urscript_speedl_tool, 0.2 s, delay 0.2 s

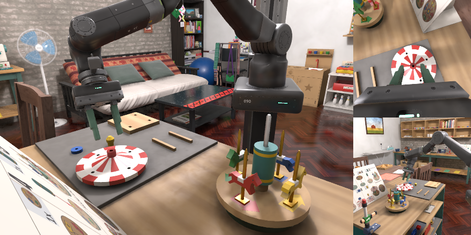R -173 222 516, 27 87 -42, -85 1 -52, 44. Base. Camera 325, -1 34 94, 100 3 0

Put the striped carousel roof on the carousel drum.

speedl(in_tool([0.001, -0.002, 0.002, 0.00, 0.00, 0.00]), a=5)
rq_move(154)
set_base([0.000, 0.000, 0.00])
